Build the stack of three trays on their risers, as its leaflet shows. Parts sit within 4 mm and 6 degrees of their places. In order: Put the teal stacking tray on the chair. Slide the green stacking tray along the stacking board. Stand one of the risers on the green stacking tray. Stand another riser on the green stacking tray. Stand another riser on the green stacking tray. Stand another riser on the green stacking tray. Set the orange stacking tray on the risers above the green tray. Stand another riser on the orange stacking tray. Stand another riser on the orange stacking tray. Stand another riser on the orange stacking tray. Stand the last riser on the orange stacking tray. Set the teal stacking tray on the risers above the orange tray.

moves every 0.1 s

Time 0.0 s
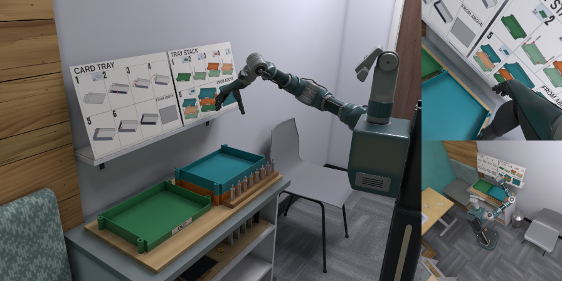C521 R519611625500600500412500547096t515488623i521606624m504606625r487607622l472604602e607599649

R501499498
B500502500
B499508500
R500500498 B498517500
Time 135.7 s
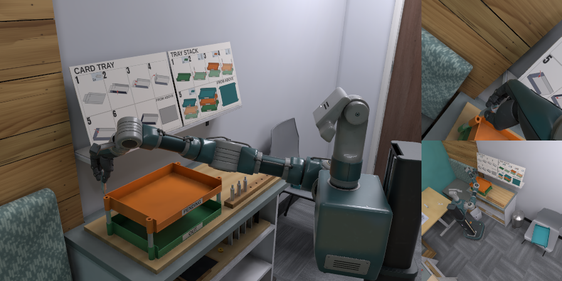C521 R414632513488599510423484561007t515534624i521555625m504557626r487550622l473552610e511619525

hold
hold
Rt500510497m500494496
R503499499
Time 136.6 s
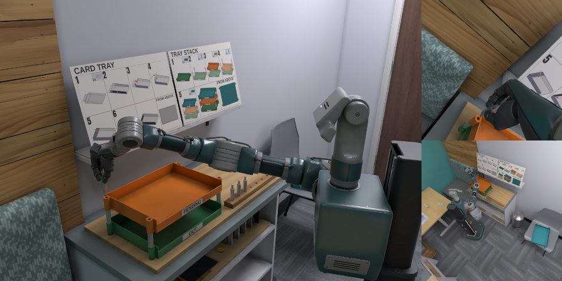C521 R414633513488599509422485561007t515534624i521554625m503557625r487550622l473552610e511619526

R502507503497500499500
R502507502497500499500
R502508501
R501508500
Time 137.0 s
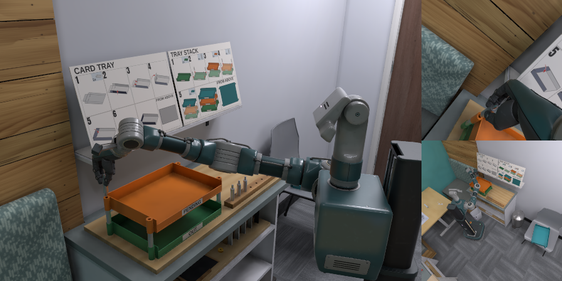C521 R414636514489599505422488562007t515534624i521554625m503557625r487550622l473552610e511621528

R501508499
R501508499
R501508499
R501507499
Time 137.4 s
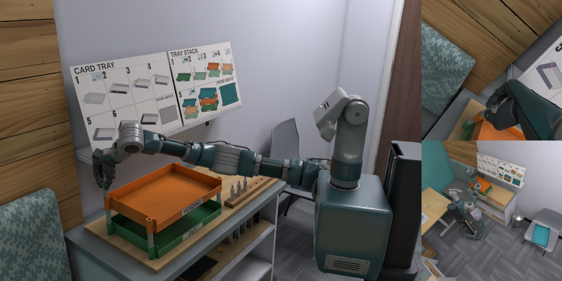C521 R414639514489599505422488562007t515534624i521554625m503557624r487550622l473552610e511624529

hold
hold
hold
Rt499508498i500496499m501496499
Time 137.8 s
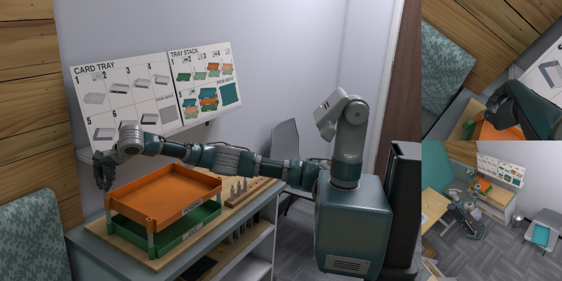C521 R414641514489599505422488562007t515534624i521554625m503557624r487550622l473552610e511624529

Rt500503500i500499500m500499500
Rt500499500i500501500m500501500r500501500l500501500
R501501499t500499500i500501500r500502500l500502500
Rt500498499i500502499m500502499r500503500l500503500
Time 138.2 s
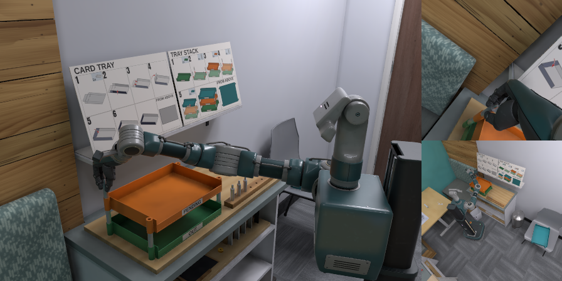C521 R414641514489599505422488562010t515532624i521556626m503559625r487551622l473553610e511624529

Rt500497500i500503500m500502500r500503500l500503500
Rt500494500i500508500m500506500r500507500l500506500
Rt500489500i500514500m500511500r500517500l500516500
Rt500492500r500514500l500513500
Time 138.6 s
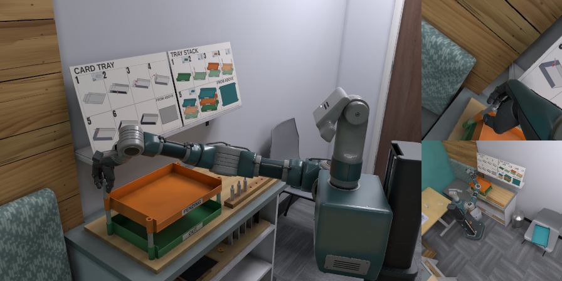C521 R414641514489599505422488562027t515524624i521566625m503567625r487563622l473565610e511625529

Rt500496500
Rr500506500l500507499
hold
R501497499m501501500
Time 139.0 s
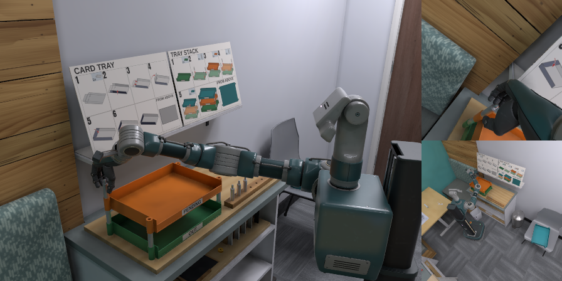C521 R414641514489599505422488562033t515522624i521571625m503571625r487571622l473574609e512625529

R502487499
R503474499
R510462503500498500500
R519458508500496501500
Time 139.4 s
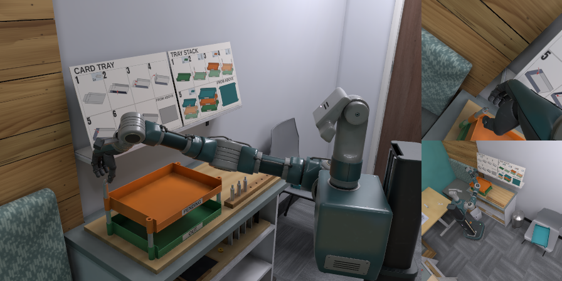C521 R417630515489599505421488560034t515522624i521571625m504571625r487572622l473574609e512620528

R533468517500494501500
R544483523500491501500e518509553
R549499526500490500500
R550508526501490500500
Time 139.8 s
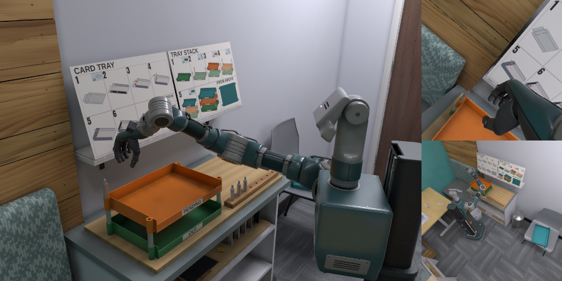C521 R434624525487599504415487550034t515522624i521571625m504571625r487572622l473574609e519622548

R550512525501490500500
R550512525500489500500
R550513525500489500500
R550513525501489500500e544519542
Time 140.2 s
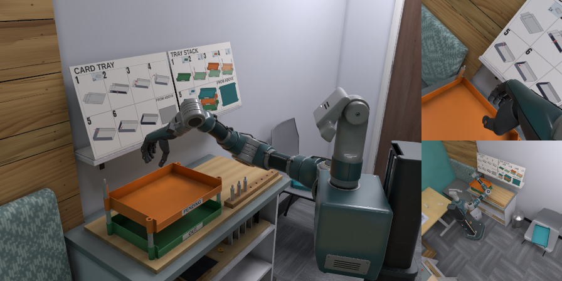C521 R455629536485599503408485537034t515522624i521571625m504571625r487572622l473574609e534633567

R550512525501489500500
R550512525500489500500
R549512525500490500500
R549512525500490500500
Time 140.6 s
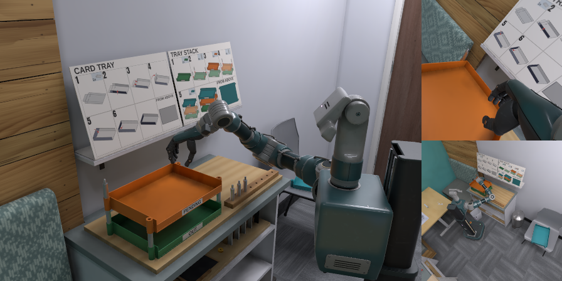C521 R473633546483599501404484524034t515522624i521571625m504571625r487572622l473574609e555639582

R550512525500489500500
R550512526501489500500
R550512526501490501500
R549511525500490501500
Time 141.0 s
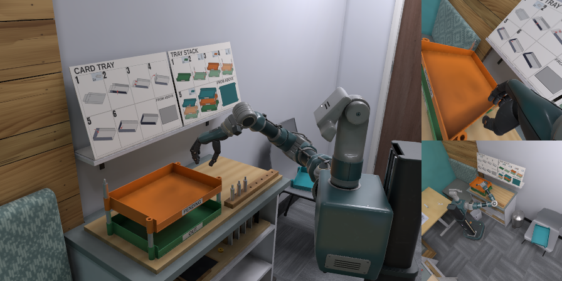C521 R496639558482598499402482508034t515522624i521571625m504571625r487572622l473574609e585640591

R547510524500490500500
R545509522501490500500e595443486
R546510523501490500500e587441473
R548510526500490501500
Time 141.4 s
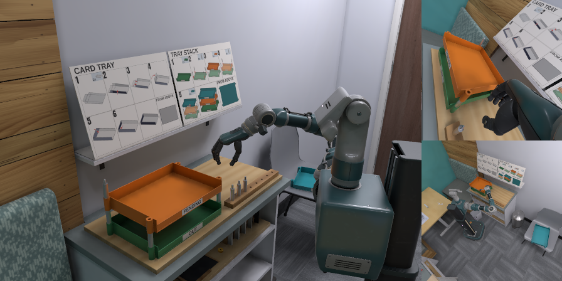C521 R515644567482598498402482492034t515522624i521571625m504571625r487572622l473574609e623620586

R547513527500491501500
R545517525500491501500
R536525519500493501500
R524531513500495501500
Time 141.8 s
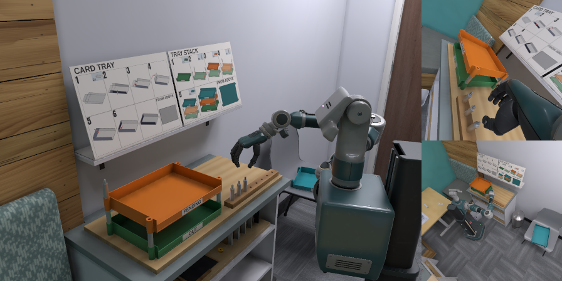C521 R532652577480598495404480482034t515522624i521571625m504571625r487572622l473574609e644613573

R513530506501497500500
R505524502501498499500
R501514499
hold
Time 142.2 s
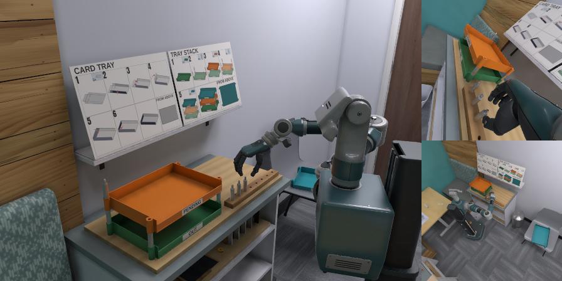C521 R534661578481598495404480479034t515522624i521571625m504571625r487572622l473574609e646614572

hold
R500499499
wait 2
R499500499
hold
R499500500
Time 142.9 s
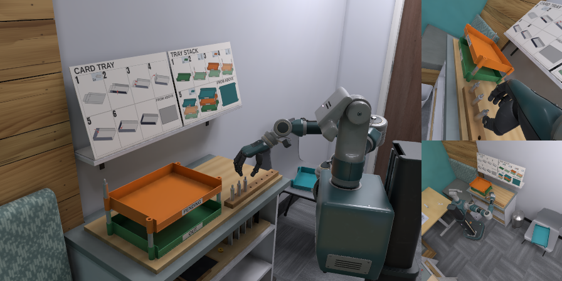C521 R534661578481598495404480479034t515522624i521571625m504571625r487572622l473574609e646614572

hold
hold
hold
hold
Re501513502
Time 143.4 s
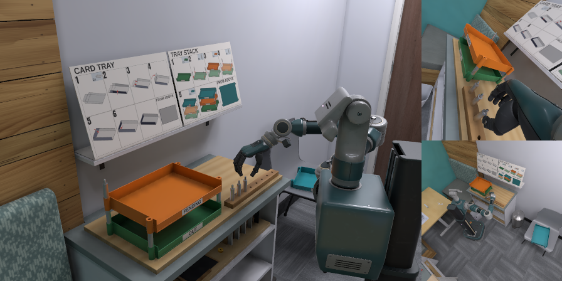C521 R534661578481598495404480479034t515522624i521571625m504571625r487572622l473574609e646614572

Re500523504
Re501526504
Re501523503
Re499523503
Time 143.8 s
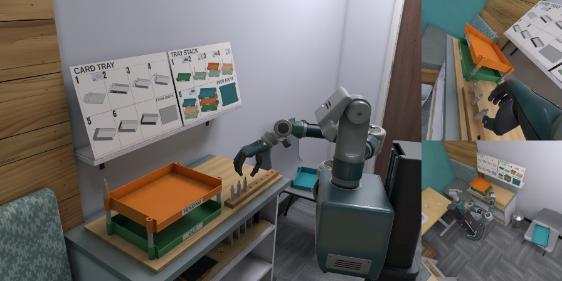C521 R534661578481598495404480479034t515522624i521571625m504571625r487572622l473574609e646624573

Re498523503
hold
hold
hold
R500500498
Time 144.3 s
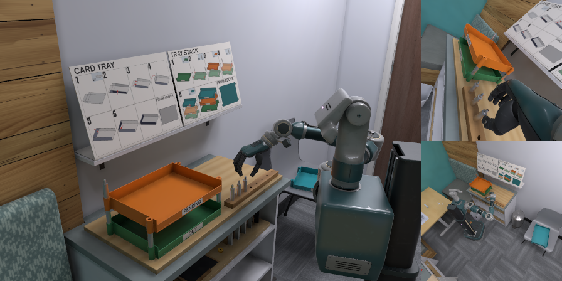C521 R534661578481598496404480479034t515522624i521571625m504571625r487572622l473574609e646629574

hold
Re489555503
hold
Re487547504
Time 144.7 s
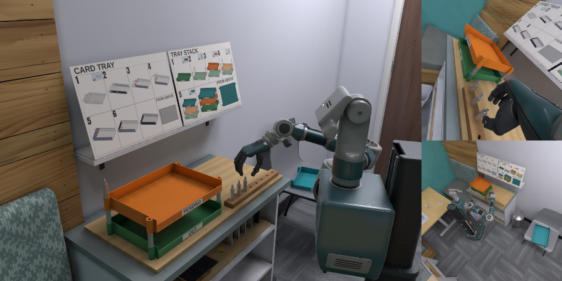C521 R535661578481598495404480480034t515522624i521571625m504571625r487572622l473574609e644638574

hold
R499499498500500500500
hold
R500499499
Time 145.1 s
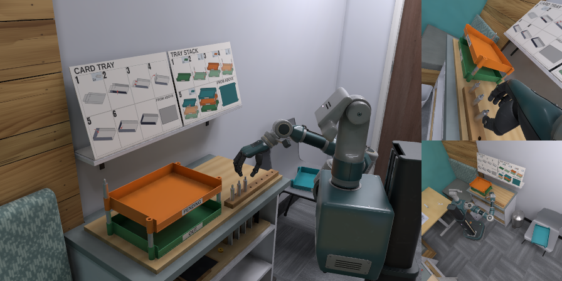C521 R534661578481598495404480479034t515522624i521571625m504571625r487572622l473574609e642644575

R500503500t500504500i500496500m500496500r500495500l499495500
R500509500
R500515499t500504500i500496500r500495500l500494500
R500517499t500503500i500496500m500496500r500495500l500495500
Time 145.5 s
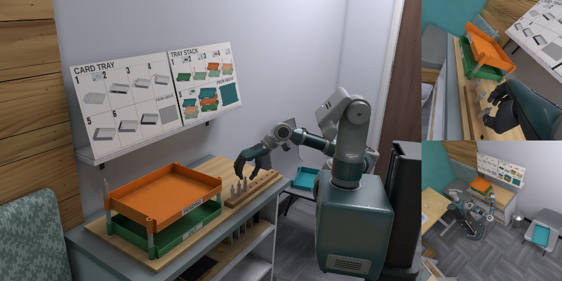C521 R534665578481598495404480479026t515526624i521567625m504568625r487567622l472569609e643644575

R500517499t500503500i500496500r500495500l500495500
R500513499t500503500i500496500m500496500r500495500l500496500
R500508499t500503500i500496500m500496500r500494500l500496500
R500503499t500504500i500496500r500494500l500496500
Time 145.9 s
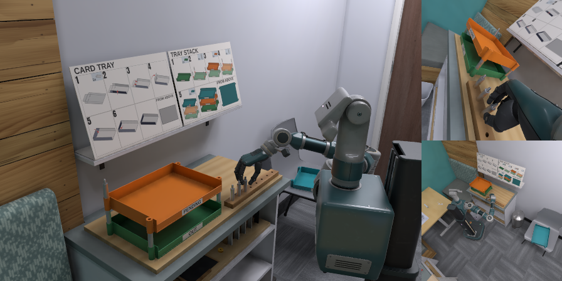C521 R534670578481598495404480479017t515530624i521562625m504563625r487560622l472563609e645644574

Ri500496500m500496500l500496500
Rt500504500i500496500m500496500l500496500
Rt500504500i500496500
Rt500504500m500496500
Rt500502499i500499499m500501500r500498500l500497500
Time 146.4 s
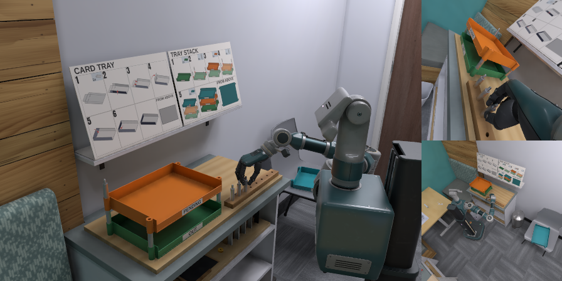C521 R534670578481598495404480479010t515533625i521558626m504559625r487557622l472559609e645644573

Rt500506498i499497499m500499500
Rt501511496i499495498m500498498
R500499499t501510497
R500496499t501508498m500496499r500498500l500499500
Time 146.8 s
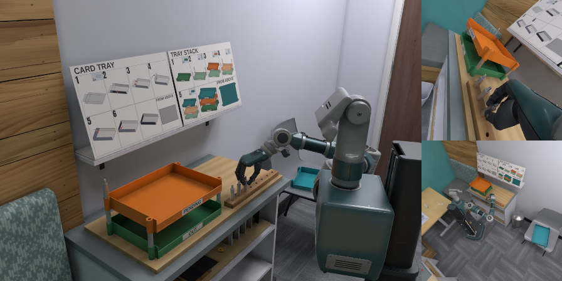C521 R534670578481598495404480479008t515535624i521557625m504560625r487555622l472556609e645644573

R500492499t500507498
R500486499t500505499i500496499m500497499
R500477499e496502503
R500467498e491500506
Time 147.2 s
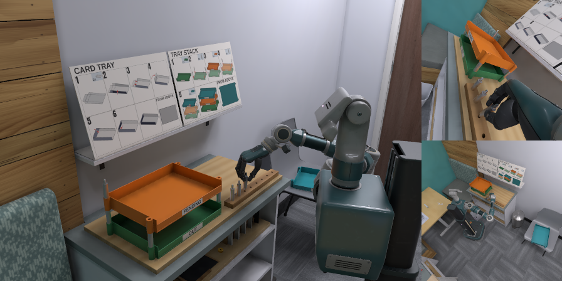C521 R534665578481598495404480479008t515534624i521557625m504559625r487553622l473555609e644644574

R499456498t500507498l500499500e486497510
R496450495
R490448488500499500500
R483454478t500508498i500496499m501497499
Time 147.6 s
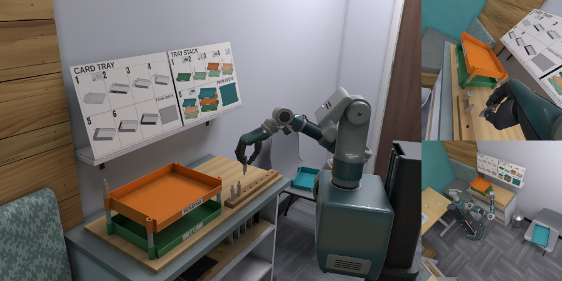C521 R532645577481598496404480479008t515535624i521557625m504559625r487553622l473555609e636641580

R475465468500498499500t501509498m501496499
R469476461500497499500t501510497i500495498
R466484458m500495498
R466488456500498500500
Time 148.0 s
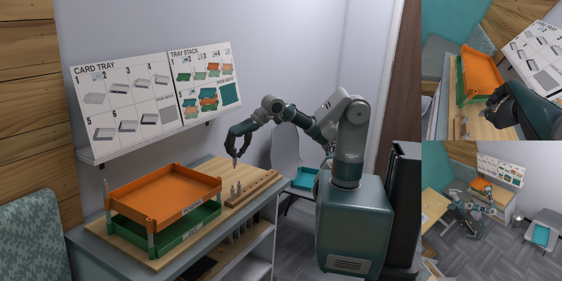C521 R520634562482598495405481476007t515535624i522556625m504559625r487553622l473555609e620632588

R466489456500497500500
R466490456500497500500
R465490456500498500500e453476504
R466489456500498500500
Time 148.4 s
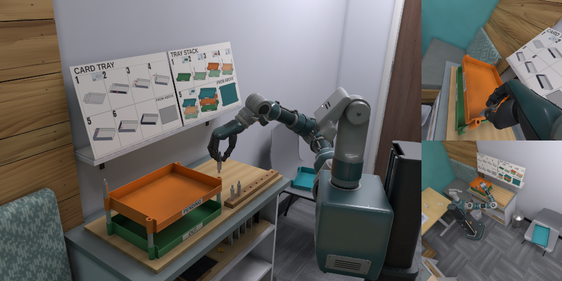C521 R505630544483598494405482473007t515535624i522556625m504559625r487553622l473555609e600622591

R467488456500497500500
R467489456500497500500
R466489457500498501500
R466489456500498501500e453477485
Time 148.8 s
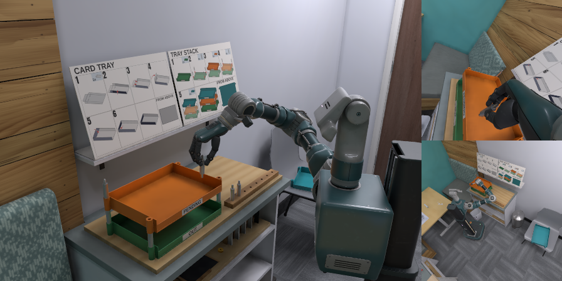C521 R491626527484598494406483469007t515535624i522556625m504559625r487553622l473555609e579612589

R466489456500497500500e453477481
R466489456e454479478
R466490456500498500500e456481475
R467490457500497500500
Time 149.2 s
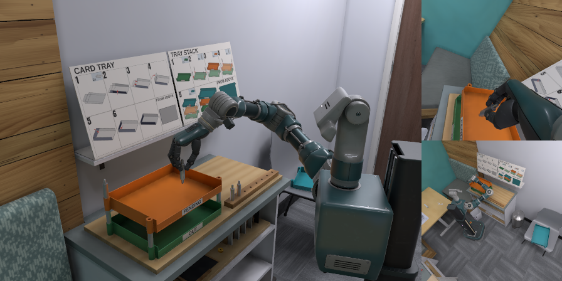C521 R476621509485599494407483466007t515535624i522556625m504559625r487553622l473555609e559603579

R467489457501497500500
R467493457
R467503457500498500500
R472515464e472500475
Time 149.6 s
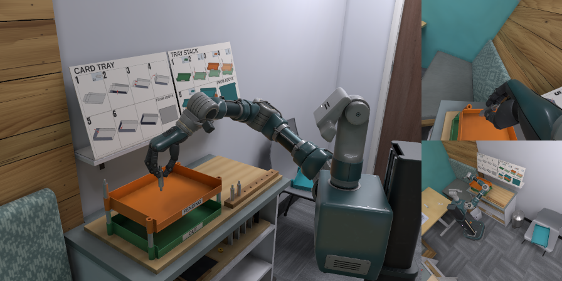C521 R462619491486599494409485463007t515535624i522556625m504559625r487553622l473555609e541598566

R481526475500498501500
R491529486
R497526494
R499518497
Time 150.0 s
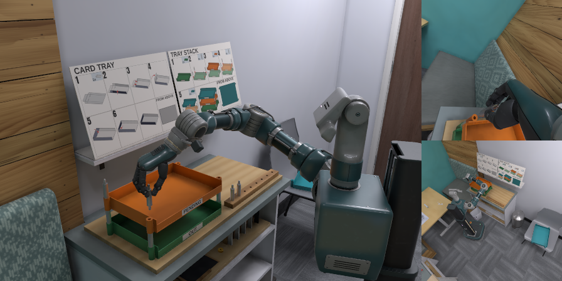C521 R456630484485599494409484461007t515535624i522556625m504559625r487553622l473555609e535601562

hold
R501502498
hold
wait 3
R502499499
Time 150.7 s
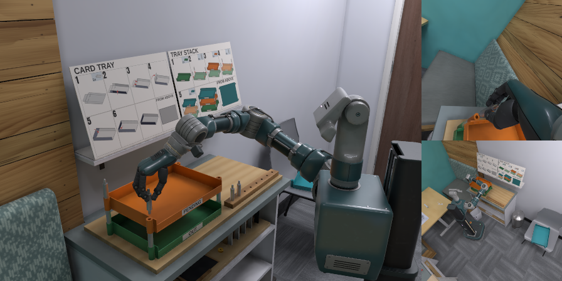C521 R456633484485599493409484461007t515535624i522556625m504559625r487553622l473555609e535602562

hold
hold
R501500498i499496499m501494497
hold
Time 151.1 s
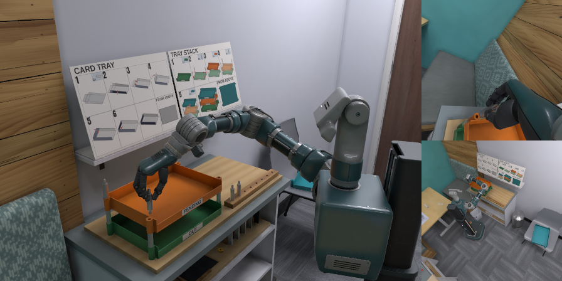C521 R456632484485599493409484461007t515535624i522556625m504559625r487553622l473555609e535602562

hold
R499504498501500500500
R498509498502500499500
R498511498502500499500
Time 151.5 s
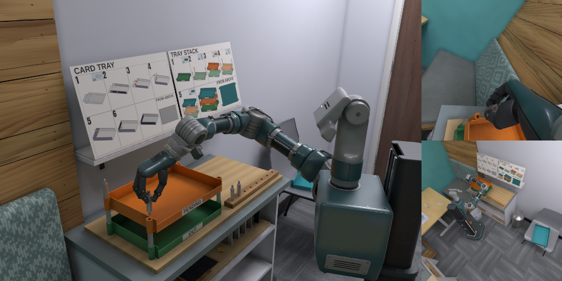C521 R455634484486599495409485461007t516535624i521556625m505559625r487553622l473555609e535603562

R499510498
R500509498501500500500
R501509499
R501509499e500502501
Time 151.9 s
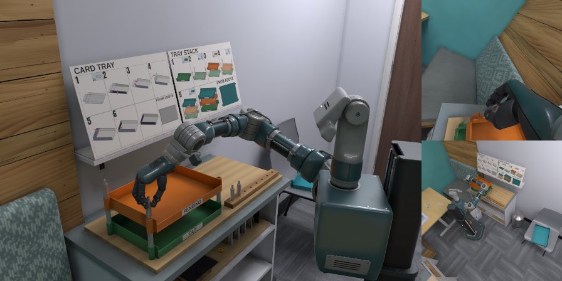C521 R455639484486599496409486460007t516535624i521556625m505559625r487553622l473555609e534604561

R501509499e501502502
R501505499
R501502499
hold
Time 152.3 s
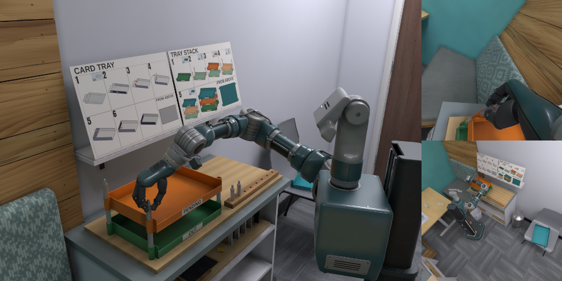C521 R455641484486599496409486461007t516535624i521556625m505559625r487553622l473555609e534605562

hold
Rt500505498i500498499m500497499
Rt500501500i500499500m500499500
Rt500499500i500501500m500501500r500501500l500501500
Rt500498500i500502500m500502500r500502500l500502500
Rt500498500i500503500m500502500r500503500l500503500
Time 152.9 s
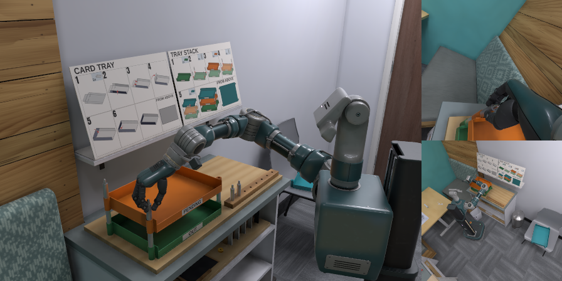C521 R455641484486599496409486461010t516533624i521557625m504561625r487554622l473555609e534605562

Rt500497500i500503500m500503500r500504500l500504500
Rt500493500i500509500m500508500r500512500l499511500
Rt500490500i500512500m500510500r500516500l499511501
Rm500507500l500510501
